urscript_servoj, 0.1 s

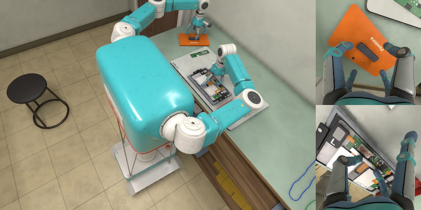R joints 80 15 -66 75 -104 94 -20, 468 9 50, 0 -1 -100, 5 -100 1, 40, tips 0 -27 123, 92 0 112, 0 26 123, -92 0 112. L joints 77 52 -71 53 -90 86 -102, 599 393 59, -1 0 -100, -46 -89 0, 90, tips 0 51 123, 52 0 123, 0 -52 123, -52 0 123. Torso joints 401. Base. Camera -171 -426 889, 27 44 -85, 88 -48 3
servoj([1.4012, 0.2704, -1.1454, 1.3140, -1.8072, 1.6473, -0.3493]) # right
rq_move(175) # right
set_thumb([0.000, -0.027, 0.123]) # right
set_index([0.092, 0.000, 0.112]) # right
set_middle([0.000, 0.026, 0.123]) # right
set_ring([-0.092, 0.000, 0.112]) # right
servoj([1.3352, 0.9066, -1.2325, 0.9200, -1.5687, 1.4960, -1.7720]) # left
rq_move(73) # left
set_thumb([0.000, 0.051, 0.123]) # left
set_index([0.052, 0.000, 0.123]) # left
set_middle([0.000, -0.052, 0.123]) # left
set_ring([-0.052, 0.000, 0.123]) # left
set_torso([0.401])
set_base([0.000, 0.000, 0.0000])

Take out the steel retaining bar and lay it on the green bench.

servoj([1.3979, 0.2687, -1.1483, 1.3124, -1.8104, 1.6428, -0.3492]) # right
rq_move(192) # right
set_thumb([0.000, -0.023, 0.123]) # right
set_index([0.096, 0.000, 0.108]) # right
set_middle([0.000, 0.021, 0.123]) # right
set_ring([-0.096, 0.000, 0.108]) # right
servoj([1.3448, 0.9112, -1.2307, 0.9216, -1.5653, 1.5079, -1.7717]) # left
rq_move(72) # left
set_thumb([0.000, 0.052, 0.123]) # left
set_index([0.051, 0.000, 0.123]) # left
set_base([0.000, 0.000, 0.0003])
